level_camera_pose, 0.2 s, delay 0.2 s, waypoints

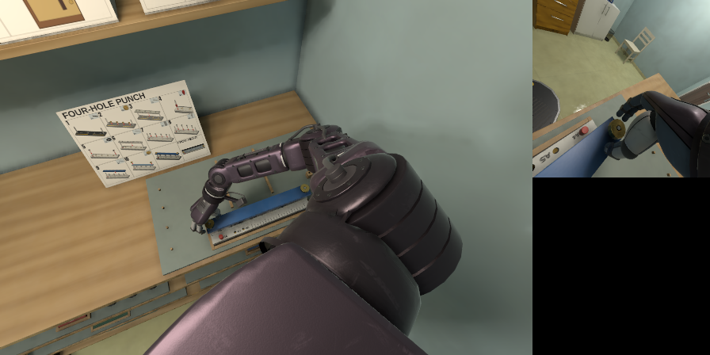R -174 704 239, 0 100 0, -74 0 -67, 44, tips 12 11 104, 20 67 106, 5 68 106, -8 34 56, -18 33 50. Base. Head -48 60. Camera 827, 0 87 50, 100 0 0
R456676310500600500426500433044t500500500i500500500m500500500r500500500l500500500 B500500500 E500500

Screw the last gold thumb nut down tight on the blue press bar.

R456676309500600500426500433030t500507500i500492500m500491500 E501500
